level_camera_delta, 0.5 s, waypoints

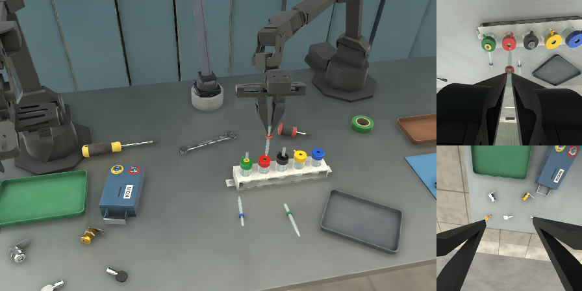R -336 486 477, -5 100 -4, 94 6 35, 66. L 120 577 679, 3 90 -43, 100 0 6, 6. Camera 1567, 0 68 73, 100 -1 0

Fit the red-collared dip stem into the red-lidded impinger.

R500500500500500500500 L498514500500500500496
